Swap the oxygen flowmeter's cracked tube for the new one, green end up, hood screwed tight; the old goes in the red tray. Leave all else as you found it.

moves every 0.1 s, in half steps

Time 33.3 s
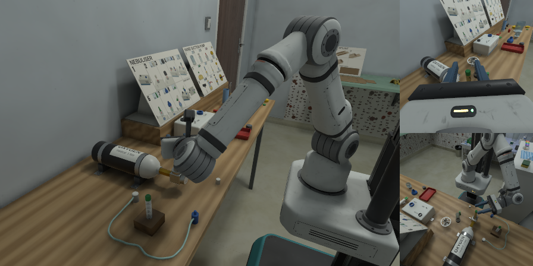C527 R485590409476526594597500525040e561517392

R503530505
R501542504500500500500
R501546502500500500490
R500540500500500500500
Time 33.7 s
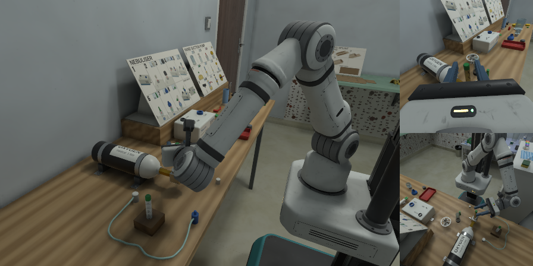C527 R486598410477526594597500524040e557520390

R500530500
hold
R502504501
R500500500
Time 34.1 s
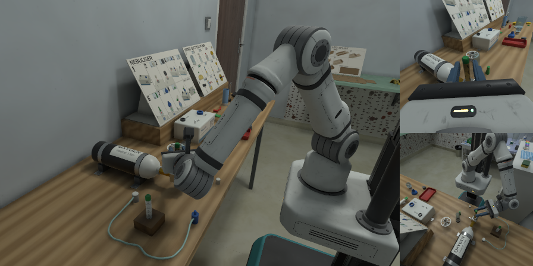C527 R486602410477526594597500524030e556522389

R500500500500500500470
hold
hold
hold
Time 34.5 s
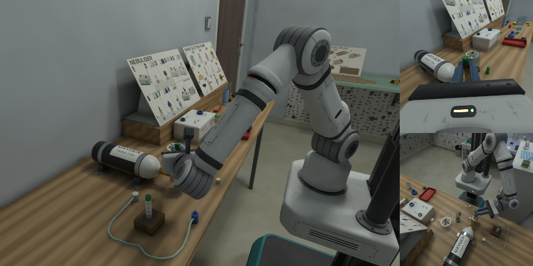C527 R486602410477526594597500524013e556522389

hold
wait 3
R500484500
R500466500498502499500
R506448502490516499500
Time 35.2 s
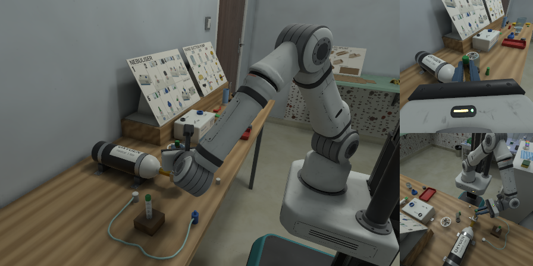C527 R485600410477526594597500524013e557520390

R514440510482530497500
R528440531476540497500
R544446555473542498500
R557470575475544501500
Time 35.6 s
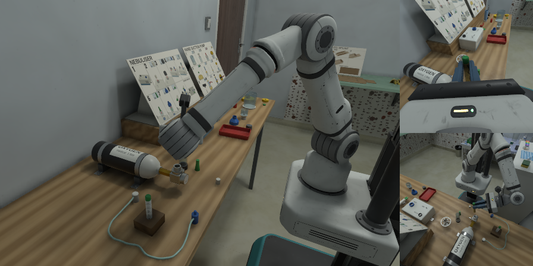C527 R491587416502541591600500498013e561514398

R563494585474544503500
R564510589476544505500
R566512588475544507500
R564512587474542509500
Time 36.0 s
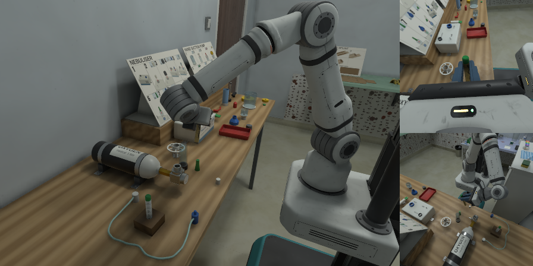C527 R504587434527558577594500467013e567508411

R563510585476542512500
R563510585478542512500
R561510584477542514500
R560510586478544517500
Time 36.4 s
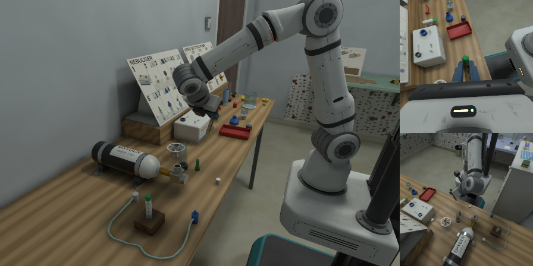C527 R518590452542573555580500439013e575503422

R558508586482544518500
R557508583484542518500
R557508583484542520500
R556508585486542521500
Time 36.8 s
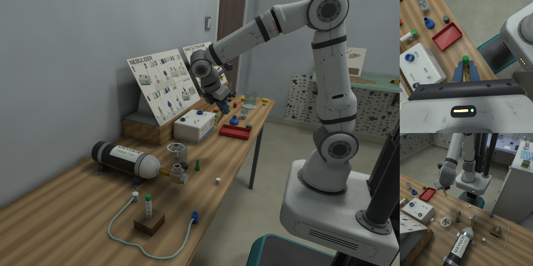C527 R530592470545584530556500417013e584500431

R554508587489542522500
R554510587491542524500
R554508587493542525500
R553508588495542526500
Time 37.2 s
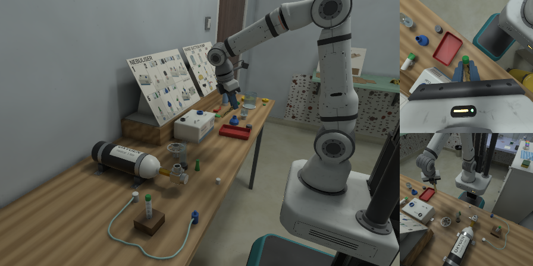C527 R540594486537592512532500405013e591499438

R550512587497542526500
R548526585498542527500
R544542579499542525500
R530568561501542525500
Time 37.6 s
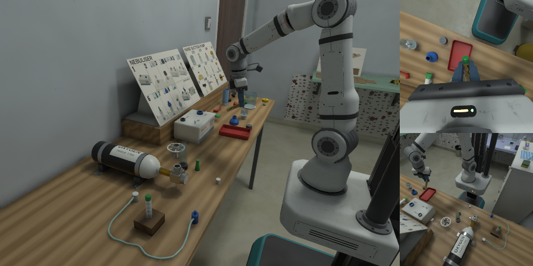C527 R551599506518598499497500400013e595499445

R517590540505540524500
R507598519506536523500
R498592506505530518500
R496572499503518511500
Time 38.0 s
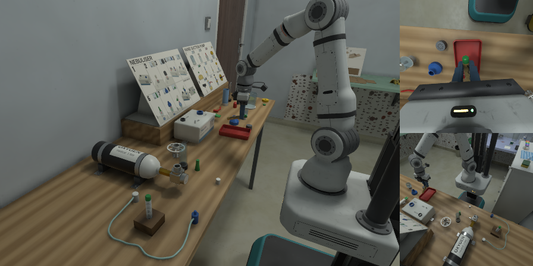C527 R553618512502600499470500405013e593502453

R497548497
R501524498
R500508500
hold
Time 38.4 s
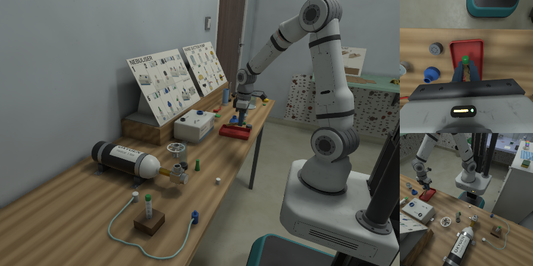C527 R553625512500600500468500405013e592503456

hold
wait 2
R496518499500502500500
R492538498500504500500
R494544498500504500500
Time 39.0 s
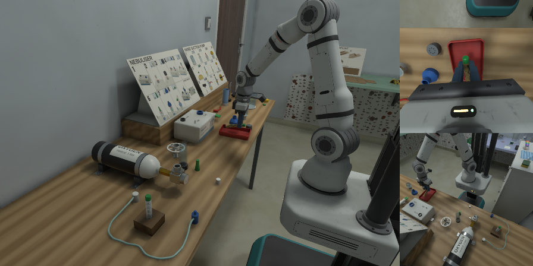C527 R552627512500600500467500406013e590505458

R501538498
R505530497
R505524497500500500511
hold
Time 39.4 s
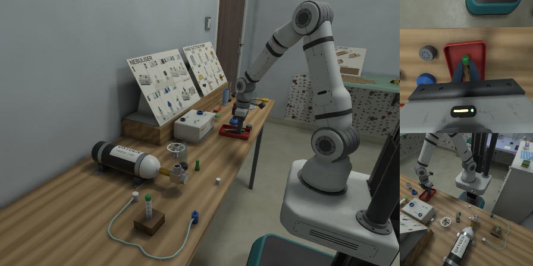C527 R552635511499600500465500406014e588506461

hold
hold
hold
R500500500
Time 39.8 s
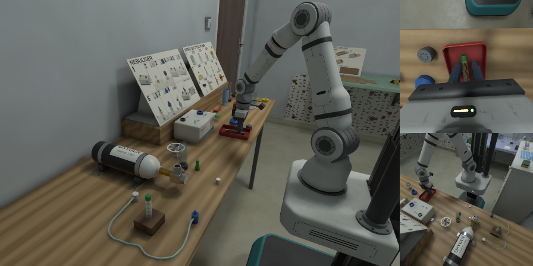C527 R553636511500600500465500406024e587507462

hold
hold
R500478500
R500452500500498500500
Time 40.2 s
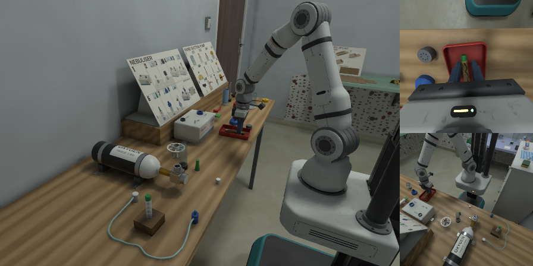C527 R552634511500600500465500406024e588506461

R500422500502488501500
R500404500500478500500
R496394493500470500500
R491396481500466500500
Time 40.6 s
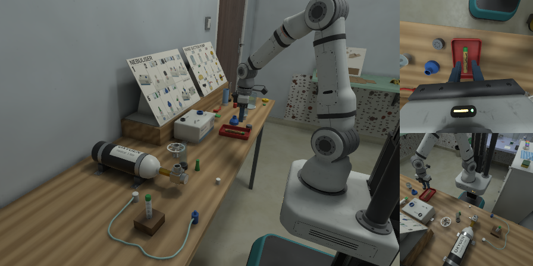C527 R552619511500600500476500403024e595501450

R476416455500464500500
R459440432498464499526
R448468414499464498500
R444488407500464500500
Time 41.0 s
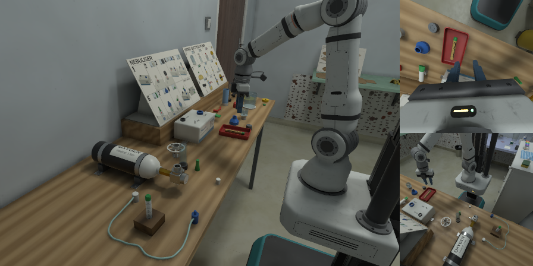C527 R545602498500600500505500400035e600498439

R443500402500464500500
R443502402498464499500
R441502404498464499500
R443502402498464501500
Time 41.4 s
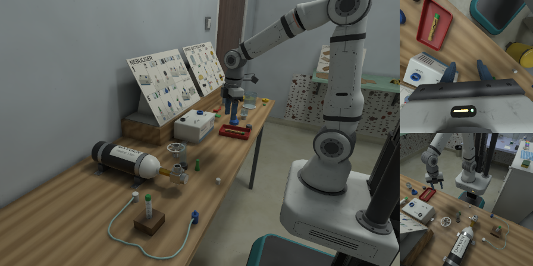C527 R533602478501600501531500405050e600497433

R443502402498464501500
R443502402499464502500
R441502404499464502500
R441502402498464499500
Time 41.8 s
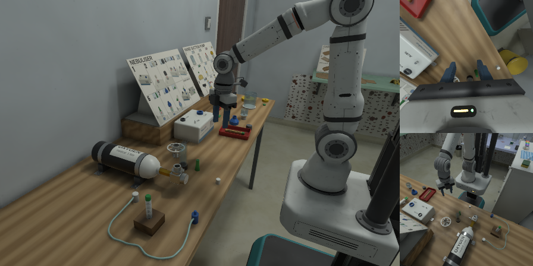C527 R521602457500600501555501417050e597497429

R443502402498464499500
R441502402498464501500
R443502402498464501500
R441502402498464499500
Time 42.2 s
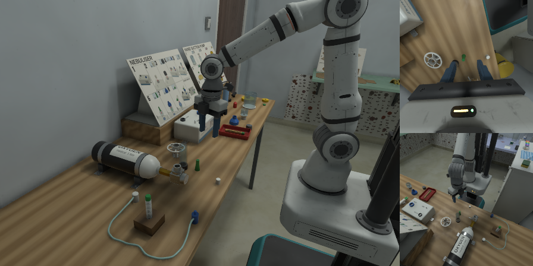C527 R511602439500600500573500431050e590498426

R441502402500464500500
R441502402499466502500
R443502404498464501500
R443502404498464501500
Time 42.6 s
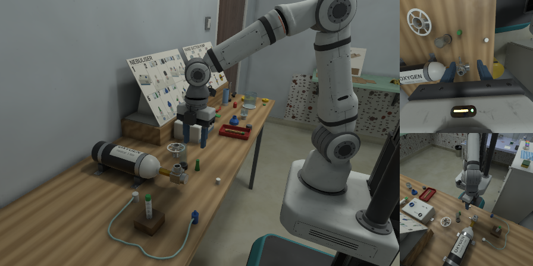C527 R498602416500600501590500456050e580501421

R441502402500464500500
R443502402500464500500
R443502402498464499500
R443502404498466501500
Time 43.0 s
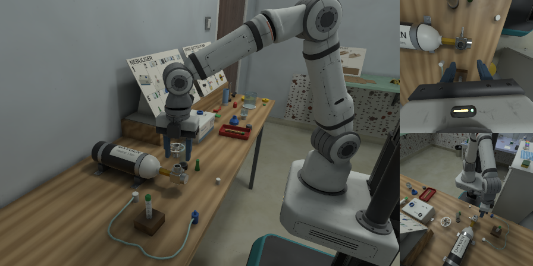C527 R486602396501600501598499481050e569507414

R443502402498464501500
R444502405500464500500
R449508410500464500500
R454518422499466502500
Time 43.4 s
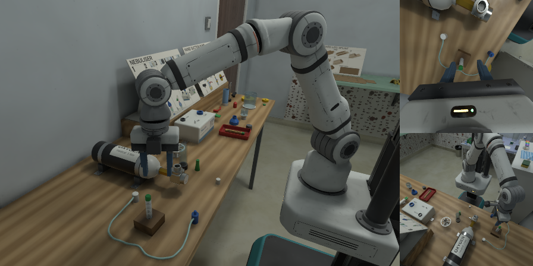C527 R474603376501600501600499507050e557515404

R471524450498466501500
R487526480498468501500
R497520495499480502500
R499512498500492500500
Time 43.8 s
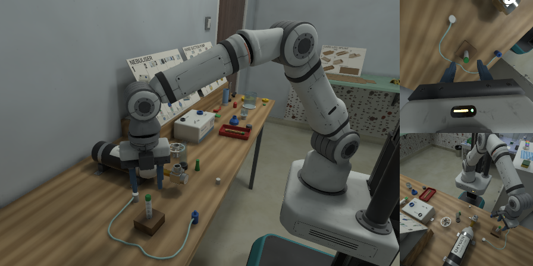C527 R470608369500600500596500528050e553520400

hold
hold
hold
hold
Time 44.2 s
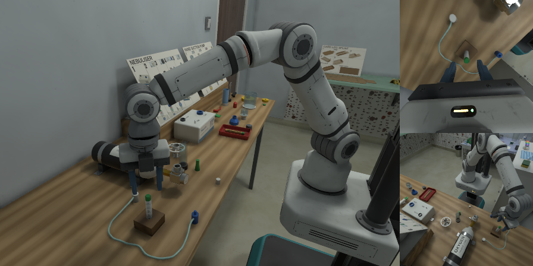C527 R470608369500600500596500528050e552520400

hold
R502516501
R502534499500498500500
R501548498
